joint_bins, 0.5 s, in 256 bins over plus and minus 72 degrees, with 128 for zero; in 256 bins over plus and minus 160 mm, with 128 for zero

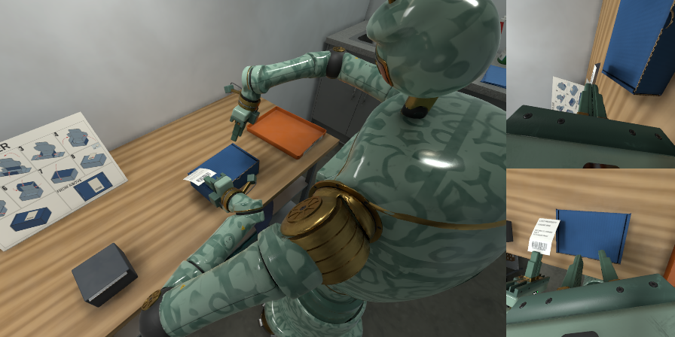R joints 95 20 -89 94 108 -87 82, 506 5 1024, 18 26 -95, 34 -92 -19, 30. L joints 45 53 -84 133 -6 -90 28, 462 179 961, 96 -7 -26, -26 1 -97, 0. Torso joints 347. Base. Camera 30 428 1551, 46 -49 -74, -72 -69 1

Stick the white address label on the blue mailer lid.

124 108 120 99 124 126 137 70 127 86 129 104 133 110 122 0 128 128 128 128
